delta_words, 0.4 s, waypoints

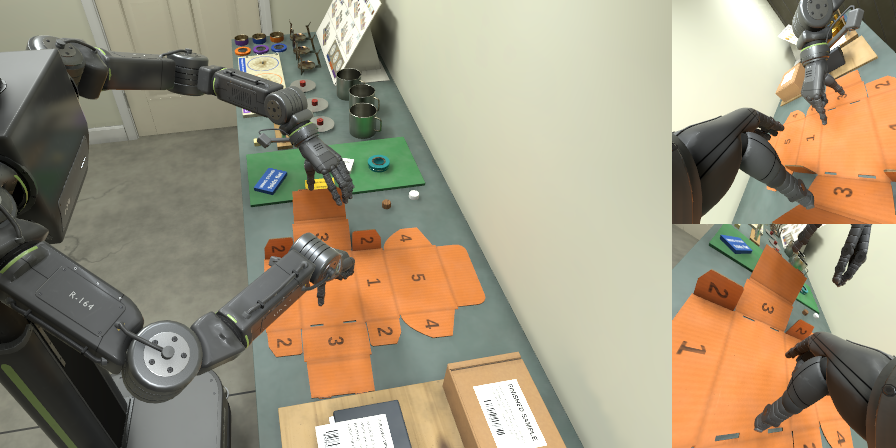R -25 825 690, 0 100 0, 36 0 93, 58, tips 13 -10 103, 13 86 105, 5 36 63, -8 33 56, -18 32 50. L -33 727 857, 14 98 -16, -66 21 72, 81, tips 13 11 103, 18 -88 105, 3 -90 106, -11 -90 102, -23 -86 87. Base. Camera 889, -1 69 72, 100 2 0

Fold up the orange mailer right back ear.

R right 26 up 1 near 18 tipaway 1 cw 2 tipright 5 close 9t500509502i500494501m501500500r500501500l500500500 L left 1 down 8 near 16 tipaway 2 cw 2 tipleft 2 close 3t500494502i500504501m500504500r500504500l500502501 B500500500
